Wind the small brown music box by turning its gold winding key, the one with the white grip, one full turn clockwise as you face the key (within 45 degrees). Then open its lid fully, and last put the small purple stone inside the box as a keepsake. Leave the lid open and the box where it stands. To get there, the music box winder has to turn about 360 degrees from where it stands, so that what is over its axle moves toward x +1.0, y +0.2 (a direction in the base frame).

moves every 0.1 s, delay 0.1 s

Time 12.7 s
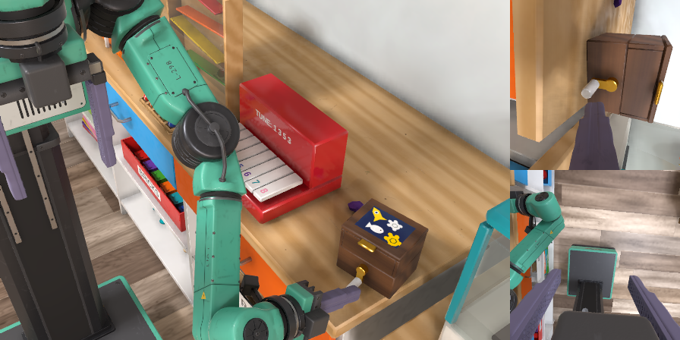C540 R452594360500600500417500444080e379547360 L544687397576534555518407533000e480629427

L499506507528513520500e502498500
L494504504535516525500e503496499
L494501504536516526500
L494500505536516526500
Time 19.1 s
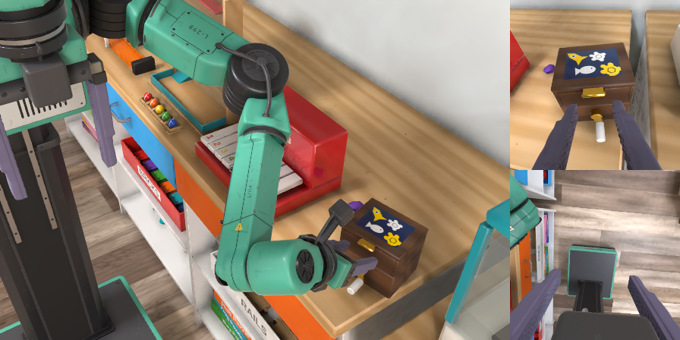C540 R452594360500600500417500444080e379547360 L541669402555558560574500433041e499611436

L498499500
hold
hold
L502499505
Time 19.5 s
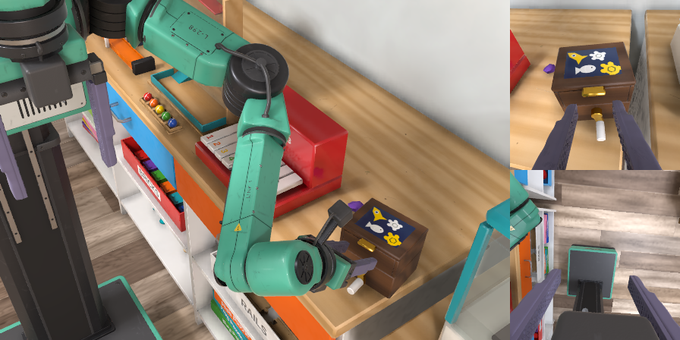C540 R452594360500600500417500444080e379547360 L541669402555558560574500433041e499611436

L506499509500500500497
L508499511
L507499510500501500500
L503499506
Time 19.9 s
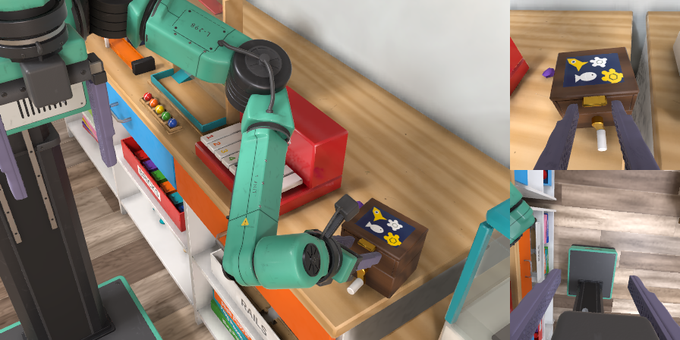C540 R452594360500600500417500444080e379547359 L544669405555558560574500432038e500610439

hold
L499499500
L499499500500500500496
hold
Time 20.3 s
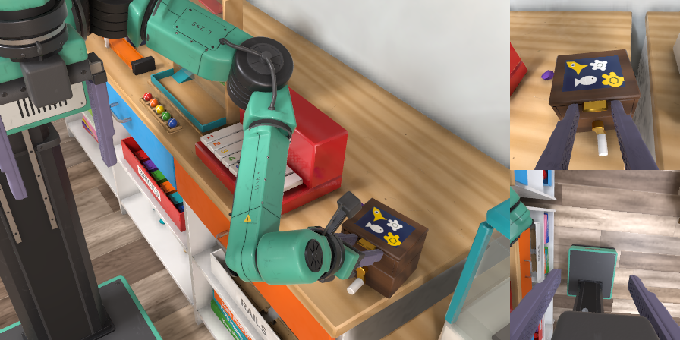C540 R452594360500600500417500445080e379547360 L545669406556558560573500432034e500610440

L499499501500500500496
hold
L499499501500500500496
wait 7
L500493501499500501500
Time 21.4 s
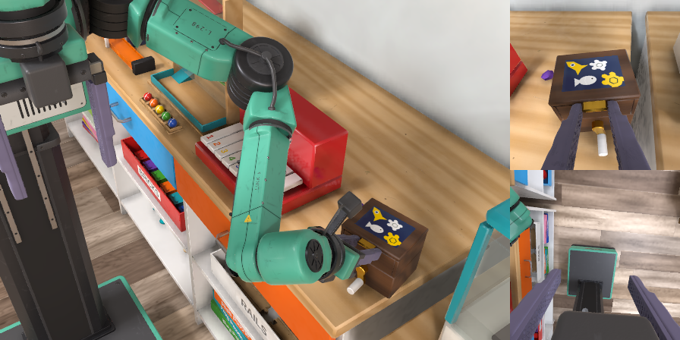C540 R452594360500600500417500444080e379547360 L545669406556558560573500432030e500610440

L500487502497500503500
L502480504494500505500
L503475506492500507500
L507470510491499508500
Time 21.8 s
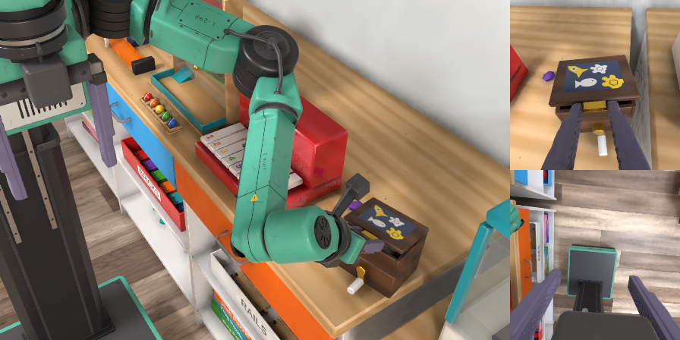C540 R452594360500600500417500444080e379547359 L546662407551566555573500432030e504606446

L511468513490499509500
L514470517490500510500
L516473520489500510500
L519478522489500509500
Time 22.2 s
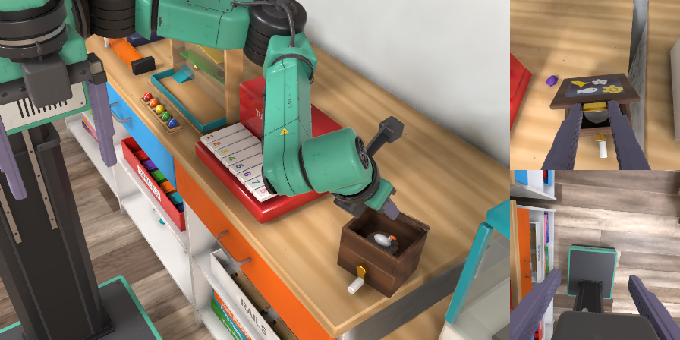C540 R452594360500600500417500444080e379547359 L552650413540581543573500432030e506598459

L519483523490500509500
L519488522491500508500
L518492521492500508500
L515496519493500506500
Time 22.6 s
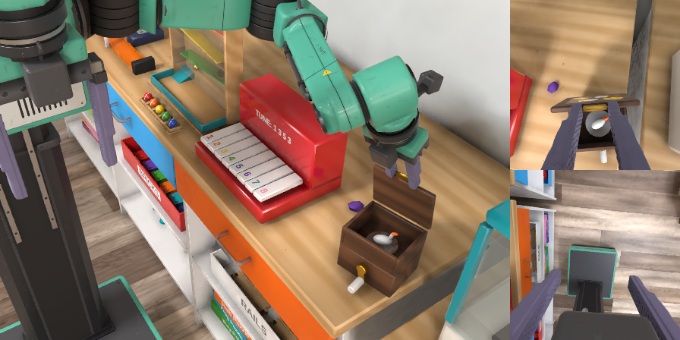C540 R452594360500600500417500444080e379547359 L560645423528591531573500432030e506594469

L513498516494499505500
L510499512495499504500
L507500509496500502500
L504500507498500501500
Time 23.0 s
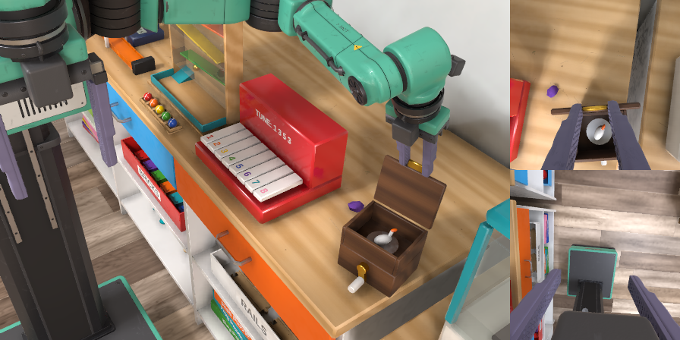C540 R452594360500600500417500445080e379547359 L566646428522595524573500432030e505593473

L502499505499500501500
hold
L499499501
hold
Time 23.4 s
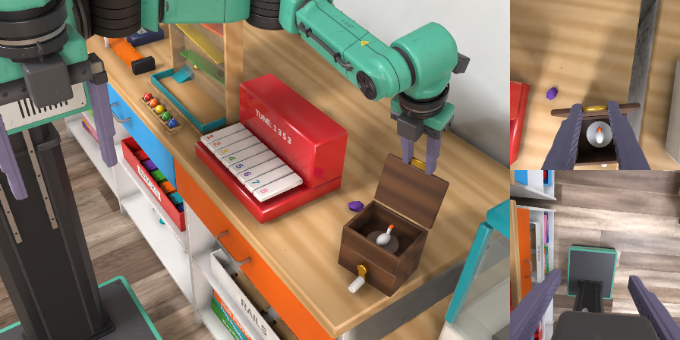C540 R452594360500600500417500444080e379547359 L567646429521595523573500432030e505593473

L498499501500500500500
hold
hold
hold
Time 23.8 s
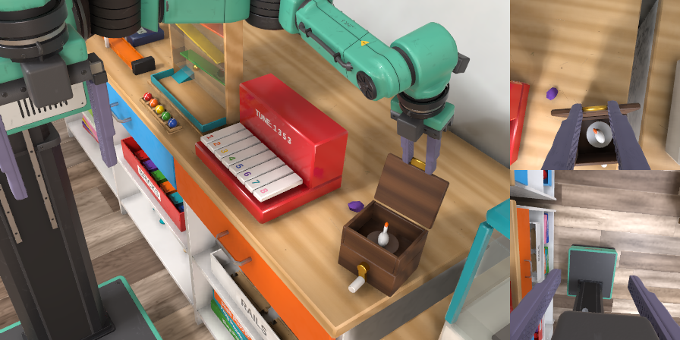C540 R452594360500600500417500445080e379547359 L567646429521595523574500432030e505593473

hold
hold
hold
hold
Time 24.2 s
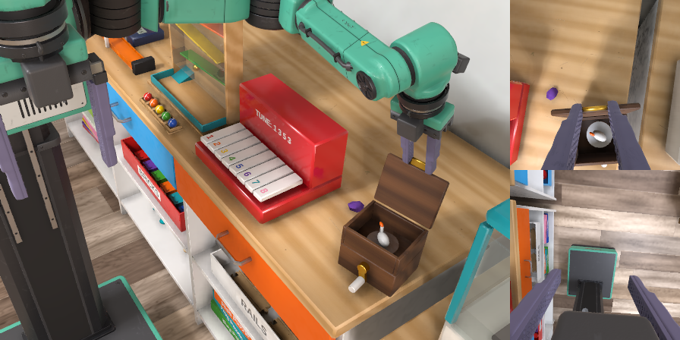C540 R452594360500600500417500444080e379547359 L567646429521595523574500432030e505593473

hold
hold
hold
hold
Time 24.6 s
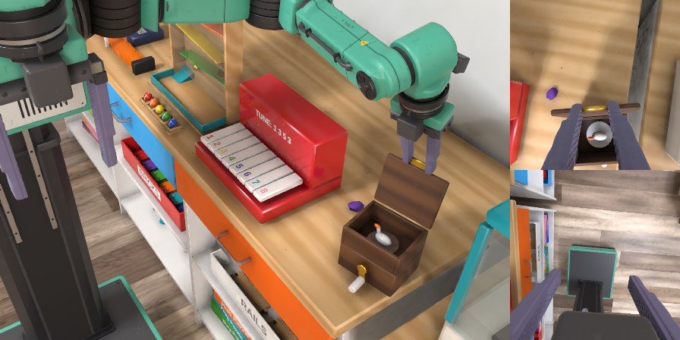C540 R452594360500600500417500444080e379547359 L567646429521595523574500432030e505593473

hold
hold
hold
hold
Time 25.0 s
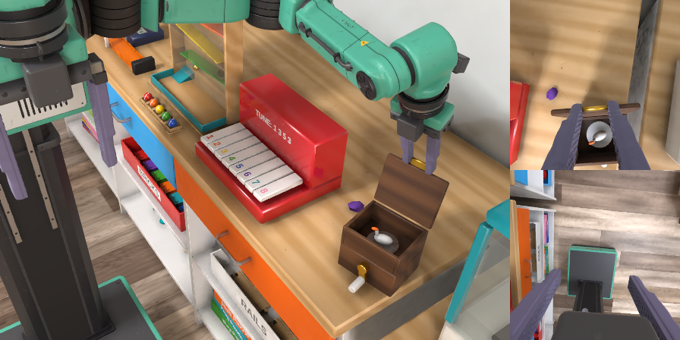C540 R452594360500600500417500444080e379547359 L567646429521595523574500432030e505593473

hold
hold
hold
hold
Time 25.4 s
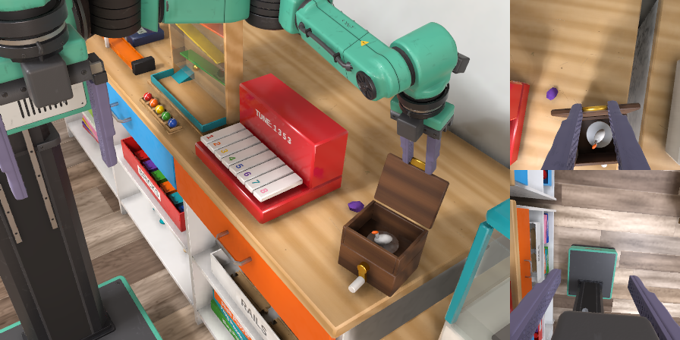C540 R452594360500600500417500444080e379547359 L567646429521595523574500432030e505593473

hold
hold
hold
hold
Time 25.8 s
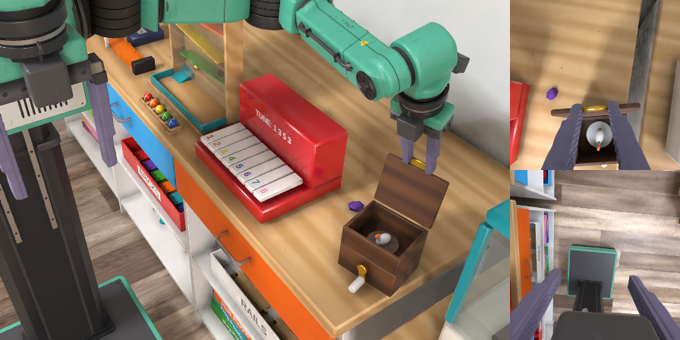C540 R452594360500600500417500444080e379547359 L567646429521595523574500432030e505593473

hold
hold
hold
hold
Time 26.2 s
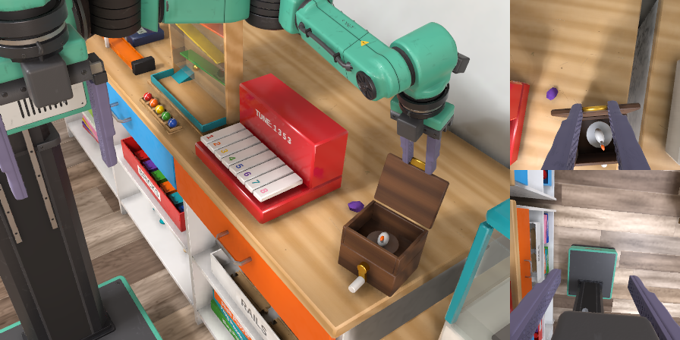C540 R452594360500600500417500444080e379547359 L567646429521595523574500432030e505593473

L499499500500500500512
hold
hold
hold
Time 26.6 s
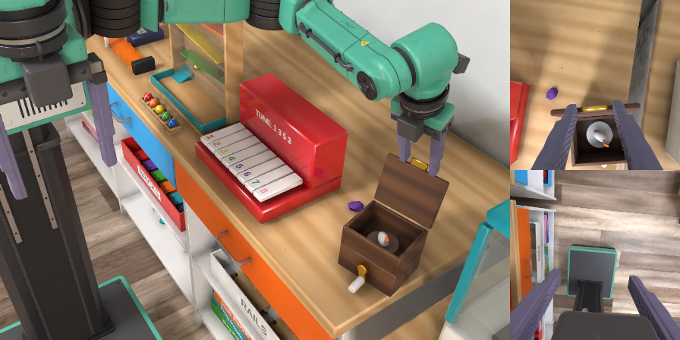C540 R452594360500600500417500444080e379547359 L567646429521595523574500432042e505593473

L497494501
L493484502
L487480508
L480488524
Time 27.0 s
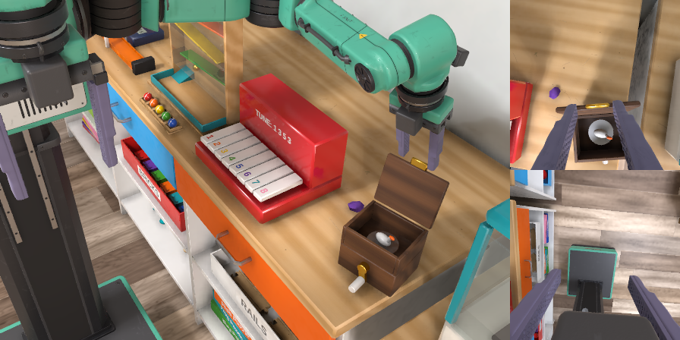C540 R452594360500600500417500444080e379547359 L563641432521595523573500432042e505592476

L475499538501499500497
L473505544501499499500
L474511541501499500500
L478521533501499500500e482493528
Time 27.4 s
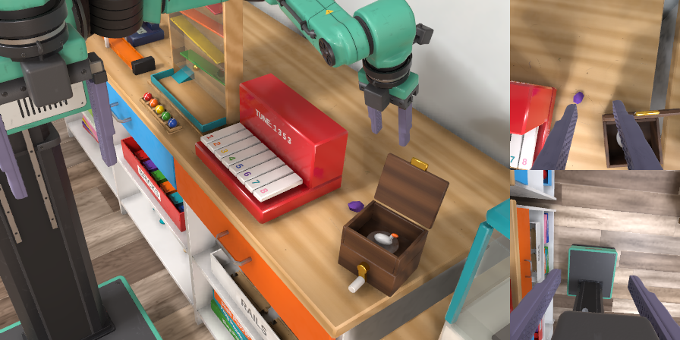C540 R452594360500600500417500445080e379547359 L553644449523594524574499433042e496587494

L485531523501499500500e488498516
L492538511501499500500
L496541504
L498541501
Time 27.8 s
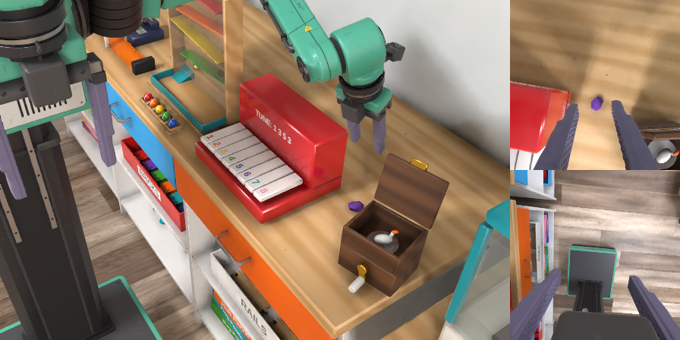C540 R452594360500600500417500445080e379547359 L550661453522594526575501434039e494586497

L499540501
L498540501
L498538501
L499530500
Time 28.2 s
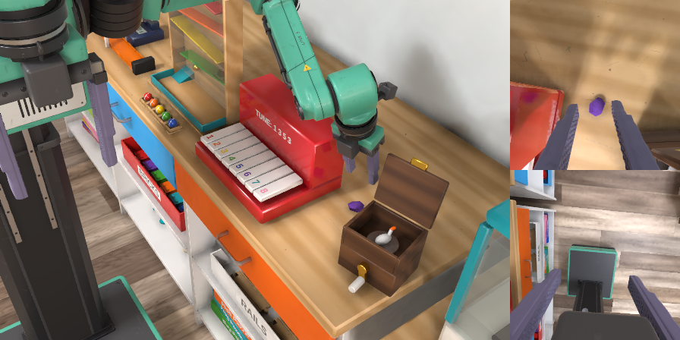C540 R452594360500600500417500444080e379547359 L550676454522594526575501434039e497589493

L499520499
L499509500
hold
hold
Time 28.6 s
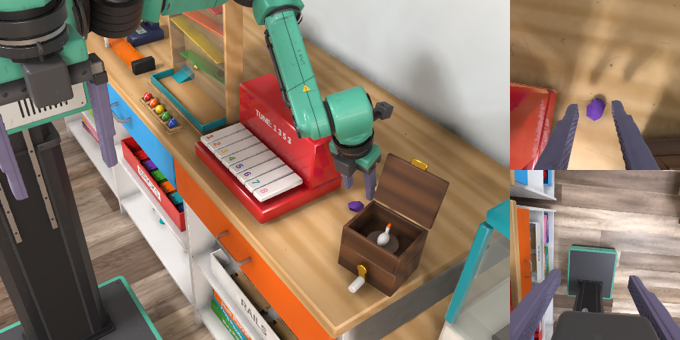C540 R452594360500600500417500445080e379547359 L550682454522594526575500434039e498590492

hold
hold
L499499500
L499499499
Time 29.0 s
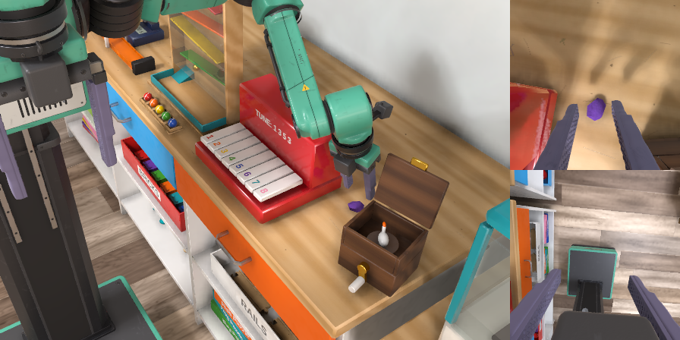C540 R452594360500600500417500445080e379547359 L550682454522594525575500434039e498590492

hold
hold
hold
hold
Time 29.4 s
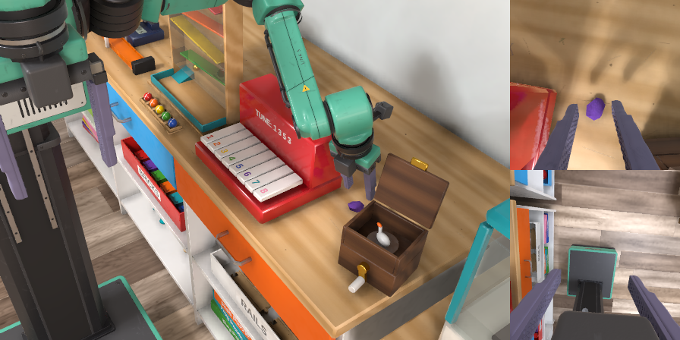C540 R452594360500600500417500444080e379547359 L550682453522594525575500434039e498590491

hold
hold
hold
hold
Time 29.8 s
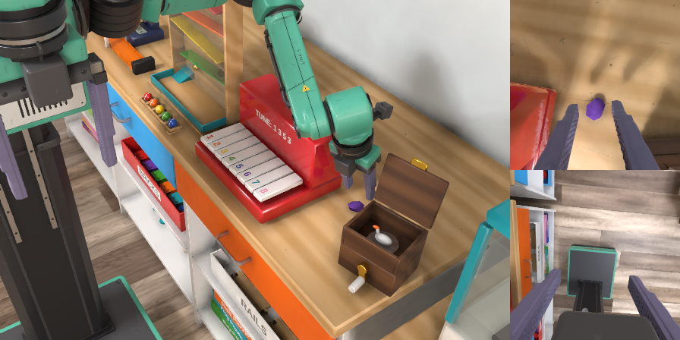C540 R452594360500600500417500444080e379547359 L550682453522594525575500434039e498590491

hold
hold
hold
hold
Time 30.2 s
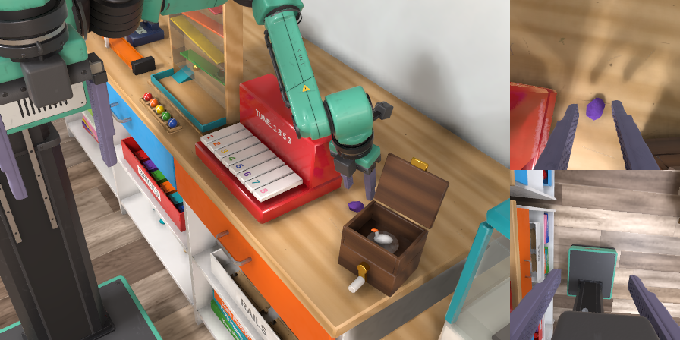C540 R452594360500600500417500444080e379547359 L550682453522594525575500434039e498590491

hold
hold
hold
hold
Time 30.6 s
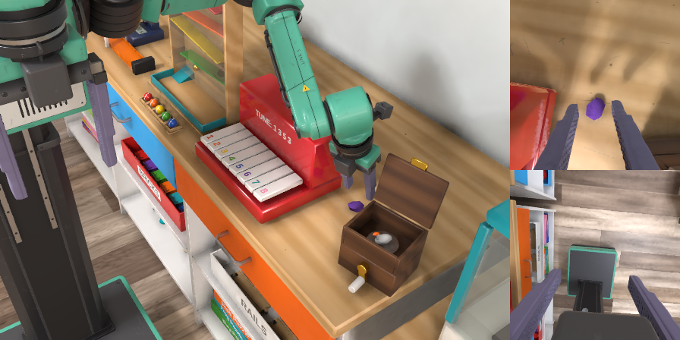C540 R452594360500600500417500444080e379547359 L550682453522594525575500434039e498590491

hold
hold
hold
hold
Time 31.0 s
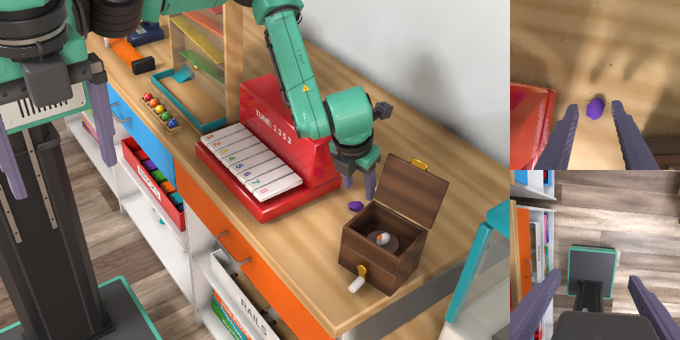C540 R452594360500600500417500444080e379547359 L550682453522594525575500434039e498590491

hold
hold
hold
hold
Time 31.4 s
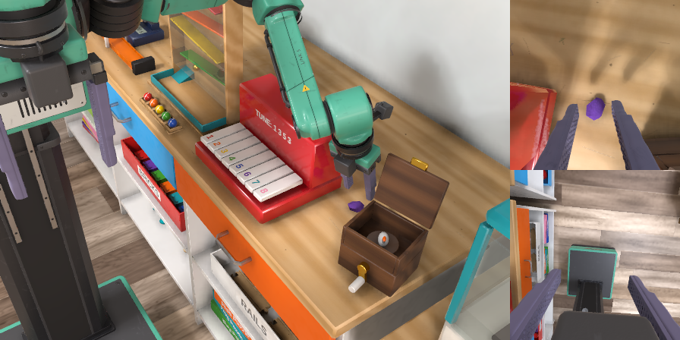C540 R452594360500600500417500444080e379547359 L550682453522594525575500434039e498590491

hold
hold
hold
hold
